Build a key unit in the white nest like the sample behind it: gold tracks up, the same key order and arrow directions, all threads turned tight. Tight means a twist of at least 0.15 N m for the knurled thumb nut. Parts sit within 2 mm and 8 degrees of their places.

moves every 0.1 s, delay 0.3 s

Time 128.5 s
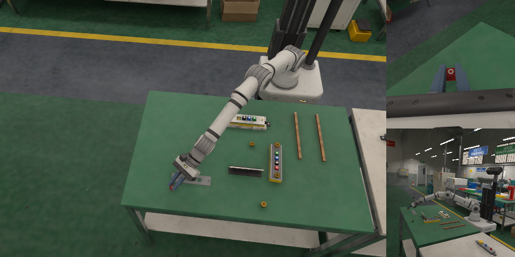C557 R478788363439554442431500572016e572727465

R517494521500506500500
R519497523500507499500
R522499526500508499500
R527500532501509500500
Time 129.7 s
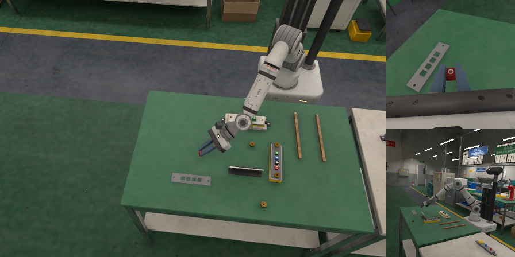C557 R511782402422554468462500593016e596690482

R535500542500512500500
R535500542501512499500
R536501542501513499500
R536501542500513500500
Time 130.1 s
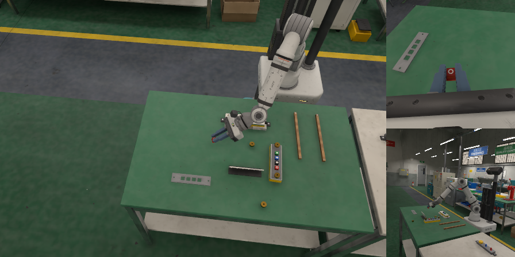C557 R526781421418554482479501598016e606682489

R536501542500512500500
R535501542501512499500
R534502541501511499500
R530508535500508499500
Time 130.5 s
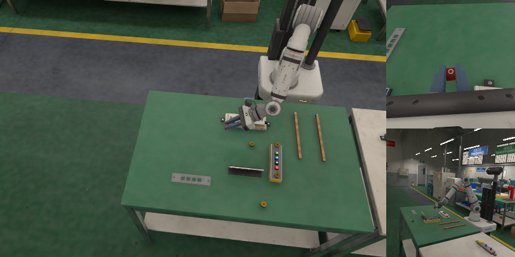C557 R542782438416554496496501600016e614677495

R524515527500505500500
R514518515
R505516505
R501510502
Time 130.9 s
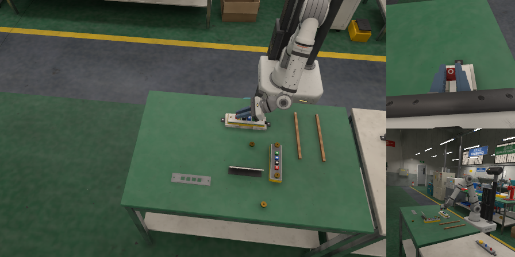C557 R554785454416554505507501600016e619675499

hold
R500500500
hold
hold
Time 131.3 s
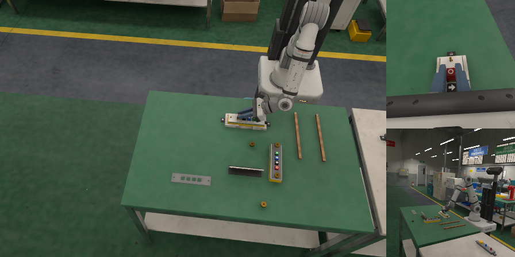C557 R556789455416554506508501600016e619676496

hold
R500501500
R500502500
R500503500
R500505500
R500506500
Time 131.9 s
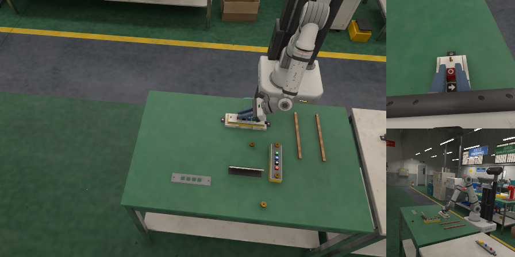C557 R556790455416554506508501600016e619676496

R500505500
hold
R500501500
hold
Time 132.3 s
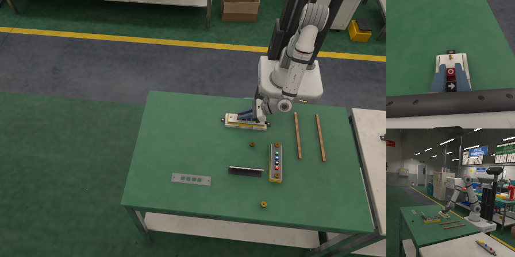C557 R556792455416554506508500600016e618677493

hold
R500500500500500500510
hold
hold
hold
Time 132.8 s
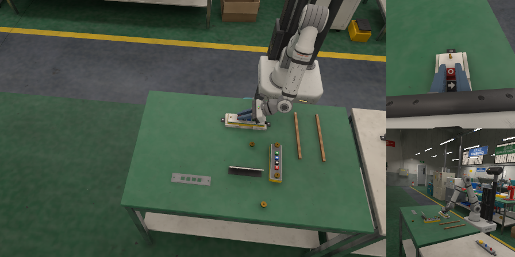C557 R556792455416554506508500600016e618678493

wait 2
R499491499
R497483497
R490479487
R481481474500500500537
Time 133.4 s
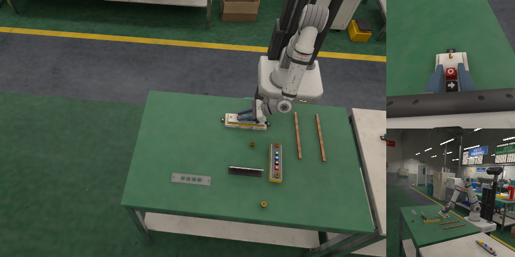C557 R556792455416554506508500600026e618677494

R475488464500500499500
R472494460500500498500
R470498459500500498500
R470500459500500498500
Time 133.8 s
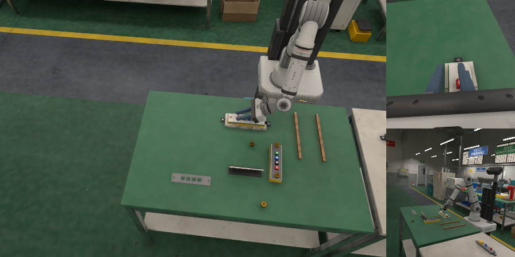C557 R550784447416555506508500600032e616677495

R471500459500500498500
R471500458
R470500458499500499500
R470501459499500498500
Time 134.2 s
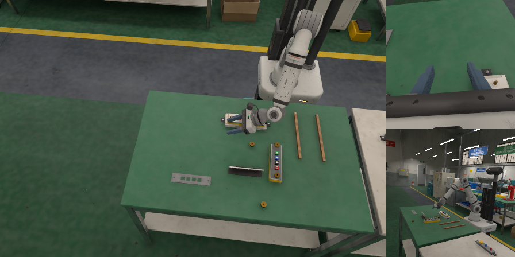C557 R537783429418557507509500600063e609684485

R471500459
R471500458499500498500
R470500458499500498500
R470500459500499498500
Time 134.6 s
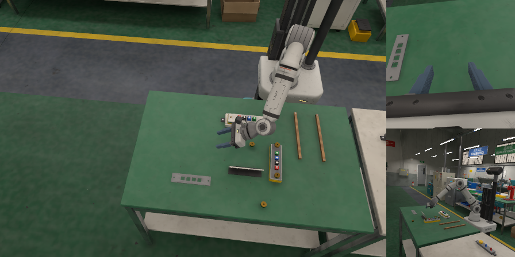C557 R524783411420560508509500600063e602694474

R472500460500499499500
R473501461499500499500
R474504464499500499500
R477509469500500499500
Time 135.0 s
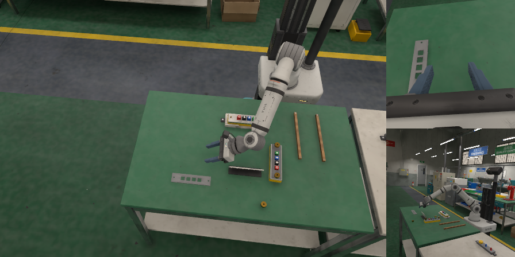C557 R512783393422562508509499600063e594708463

R483517477500500499500
R489525484
R495523492499499500500
R499517497
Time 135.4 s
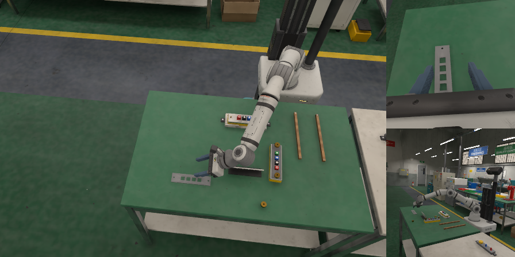C557 R502786379423564508510499599063e588728453

R500508500
hold
hold
hold
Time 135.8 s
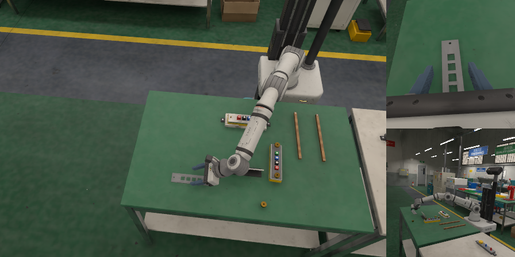C557 R500795376424564507510500600063e587734451

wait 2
R496506501
R492513502
R492516502
R495512501
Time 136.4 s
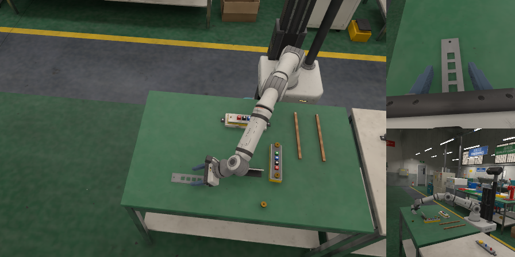C557 R499795376424564507509500600063e586734451

R498506500
hold
hold
R500499501500500500460
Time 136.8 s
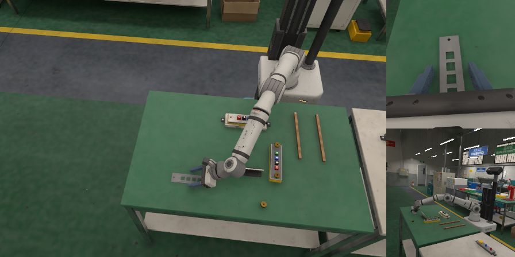C557 R497801376424564507509500600063e585738451

R500500501500500500460
R500500500500500500460
R500500500500500500460
R500499500500500500460
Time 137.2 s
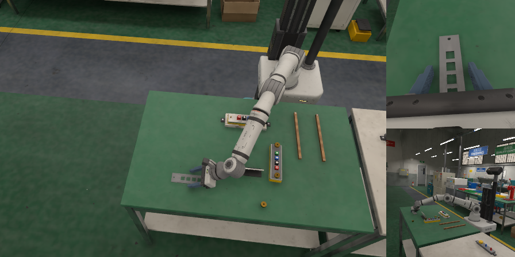C557 R497801376424564507509500600057e585738451

R500499500500500500490
R500500500500500500490
R500500500500500500490
hold
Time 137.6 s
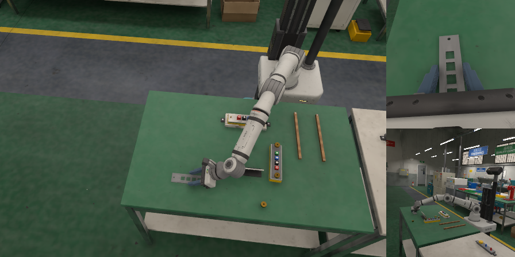C557 R497801376424564507509500600043e585738451

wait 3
R500491501
R501481501
R502468502
R504461504
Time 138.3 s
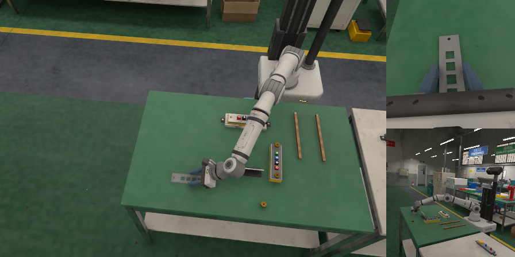C557 R497800376424564507509500600043e585737451

R512463513
R520471523
R527481530
R530491534
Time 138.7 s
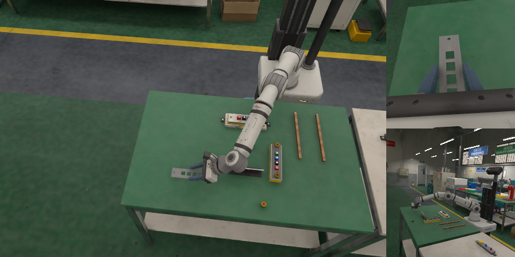C557 R499786379423564507509500600043e587726455

R532497536
R533499538
R534500539
R535500539
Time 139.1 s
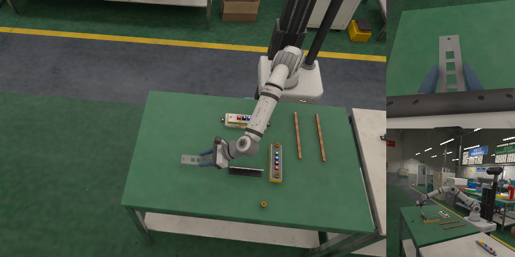C557 R511780393423564506509500600043e595705465

R535500539
R534500539
R534501539
R534501538
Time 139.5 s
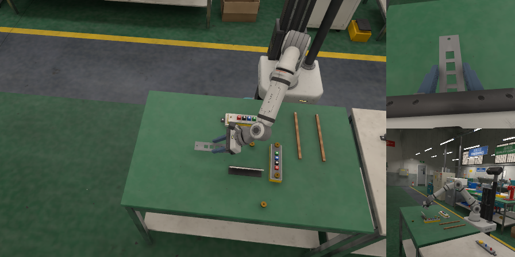C557 R526780410423564506509500600043e604691477

R534500538
R534500538
R534500538
R534500538
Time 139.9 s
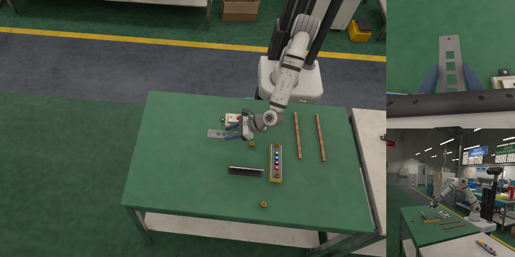C557 R541780426424564506509500600043e612681488

R534501538
R533502537
R528508532
R522514525
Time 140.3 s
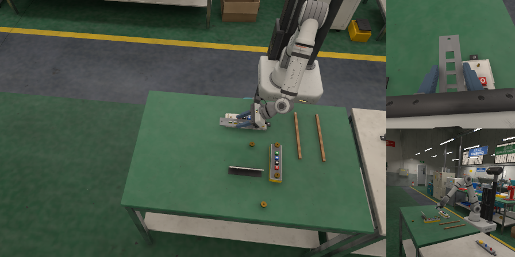C557 R556780443424564506509501600043e620674500

R512517513
R505515505
R501509500500500499500
R500503500
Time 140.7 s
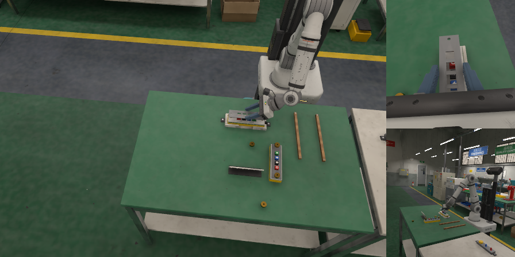C557 R565785454424564506509500600043e623673504

hold
hold
R500501500
R500503500
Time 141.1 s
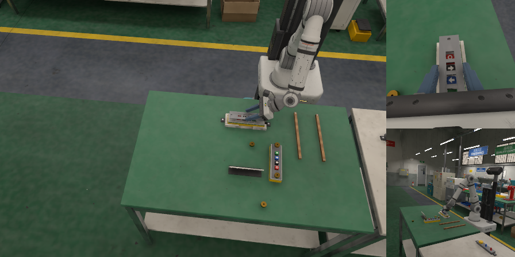C557 R565788454424565506509500600043e623673503

R500505500500500501500
R500506500
R500506500
R500507500
R500507500
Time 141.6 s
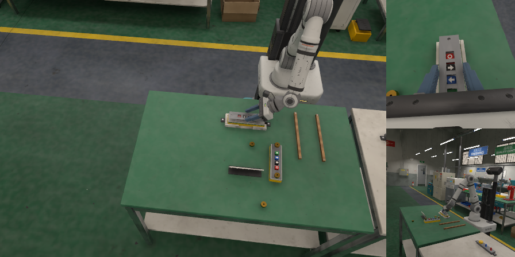C557 R565790454424564507509500600043e622674501

R500507500
hold
hold
R500501500500500499500
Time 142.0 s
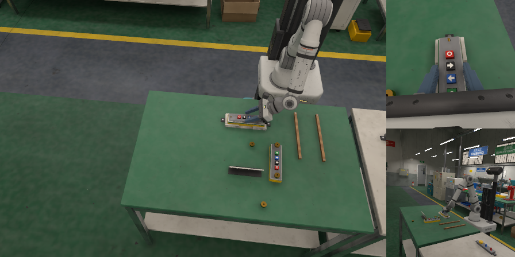C557 R565792454424564507509500600043e622675498

hold
hold
R500501500500500500511
hold
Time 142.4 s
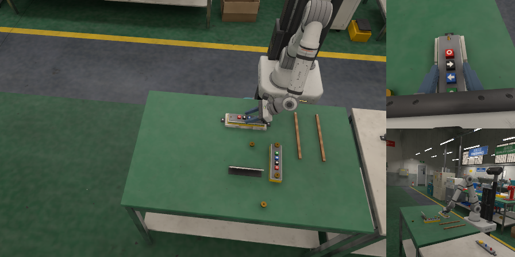C557 R565793454424564507509500600043e621675497

hold
hold
hold
hold
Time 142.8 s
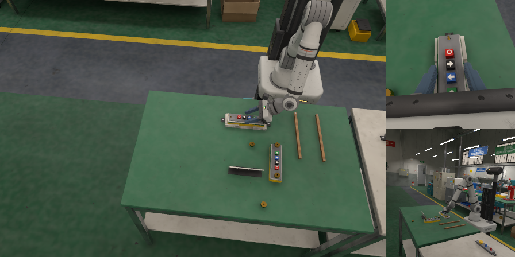C557 R565793454424564507509500600054e621675497

R500490499
R500481498500500499500
R501476492499502494500
R502477485499503489488
R502484479498504486500
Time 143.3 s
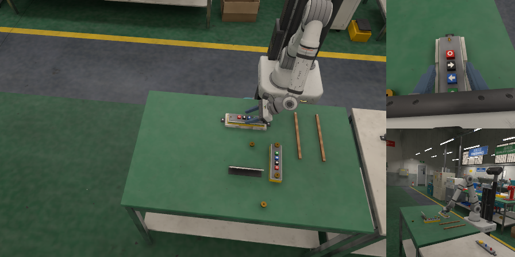C557 R565789454424565507509500600054e622674501

R503492477498504484500
R503497476497504483500
R504499475497504482500
R504500475496504482500
